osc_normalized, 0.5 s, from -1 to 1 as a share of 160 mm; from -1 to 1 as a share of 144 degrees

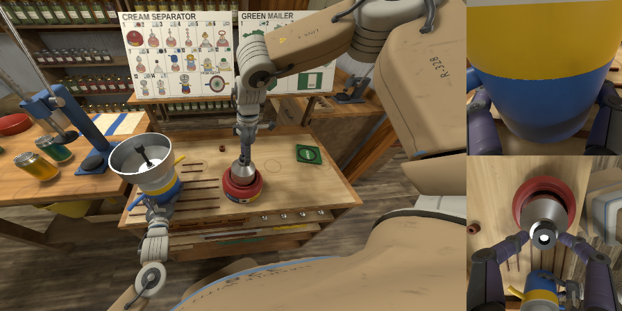R 413 -219 204, 0 0 -100, -95 31 0, 40, tips 0 -29 146, 0 28 147. L 506 90 52, 97 -16 -18, -16 -99 0, 126, tips 0 73 146, 0 -72 146. Base. Head -24 47. Camera 92 -33 606, 62 -28 -73, -41 -91 0

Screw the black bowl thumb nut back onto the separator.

[-0.002, 0.000, -0.001, 0.001, -0.001, 0.437, 0.37, 0.000, 0.000, 0.000, 0.000, 0.000, 0.000, 0.000, 0.000, 0.000, 0.000, 0.000, 0.000, -0.80, 0.000, 0.000, 0.000, 0.000, 0.000, 0.000, 0.000, 0.000, 0.000, 0.000, 0.000]
